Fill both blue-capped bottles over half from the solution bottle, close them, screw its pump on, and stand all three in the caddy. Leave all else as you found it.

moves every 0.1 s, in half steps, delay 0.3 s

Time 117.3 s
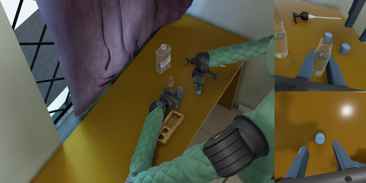C555 R559949568500600500478500403048e682867573 L535958567562531572576500435024e478905409

R500496498500388500500e477462526
R500496498500386500500
R500496498500388500500
R499498496500386498500
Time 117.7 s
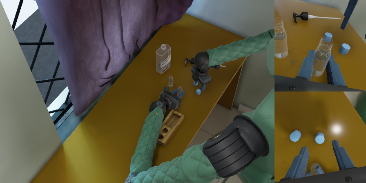C555 R559949568500600500555500417048e680859578 L535958567562531572576500435024e478905409

R500496498502386500500
R500496498500388500500e475466520
R502496498500386500500
R498496498500386500500
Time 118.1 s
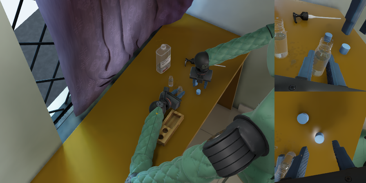C555 R559949568500600500599500484048e677852583 L535958567562531572576500435024e478905409

R499498496500386500500
R499496496500386500500e472466516
R500496498500390500500
R500496500500424500500
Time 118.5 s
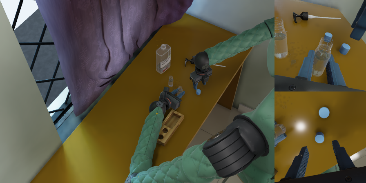C555 R559949568500600500585500553048e673845587 L535958567562531572576500435024e478905409

R502498498500468500500
R501496496500494500500
hold
hold
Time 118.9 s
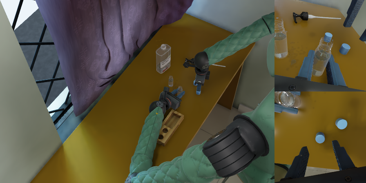C555 R559949568500600500519500598048e670838589 L535958567562531572576500435024e478905409

hold
R498498498
R497498496
hold
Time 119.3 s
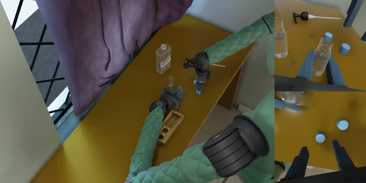C555 R559949568500600500516500599048e670838589 L535958567562531572576500435024e478905409

hold
hold
R500516498
R498536500
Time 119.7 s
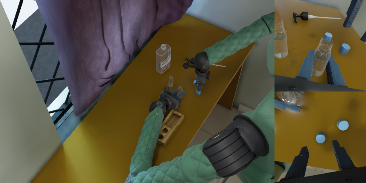C555 R558949568500600500516500599048e670838589 L535958567562531572576500435024e478905409

R498552498
R498556498
R500548500
R502538498
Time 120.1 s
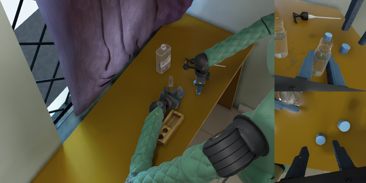C555 R558953568500600500516500599048e669840589 L535958567562531572576500435024e478905409

R500520498
hold
hold
R502496498502500500460
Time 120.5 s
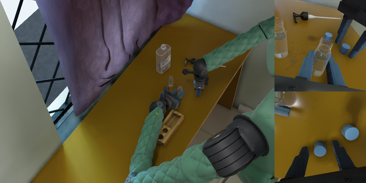C555 R558963568500600500516500599048e666845587 L535958567562531572576500435024e478905409

R502496498500500500460
R500498498500500500460
R500498498500500500460
R499498496500500500476
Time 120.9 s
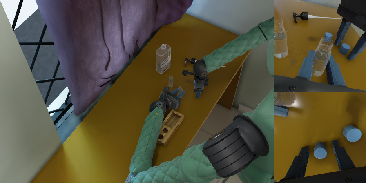C555 R558964568500600500516500599048e666846587 L535958567562531572576500435024e478905409

hold
hold
hold
hold
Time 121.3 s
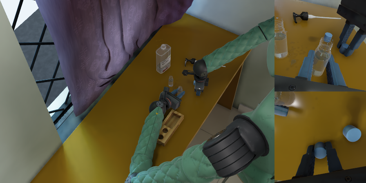C555 R558964568500600500516500599022e666846587 L535958567562531572576500435024e478905409

hold
R500476498
R500450498
R496418499
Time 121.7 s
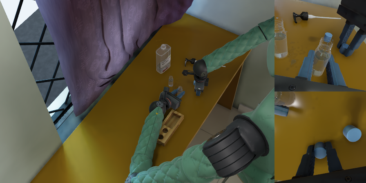C555 R558964568500600500516500599022e666846587 L535958567562531572576500435024e478905409

R487400496e496454517
R463402493
R434420490
R409452485
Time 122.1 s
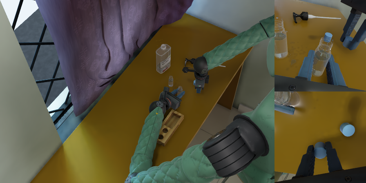C555 R558956568499600500516500599022e668842588 L535958567562531572576500435024e478905408

R400480482
R415494486
R442496490502500500500
R471496494
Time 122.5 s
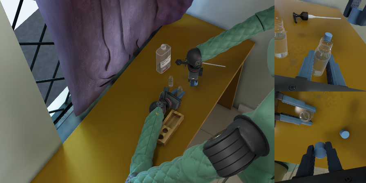C555 R546940566500600500516500599022e660836591 L535958567562531572576500435024e478905408

hold
hold
hold
hold
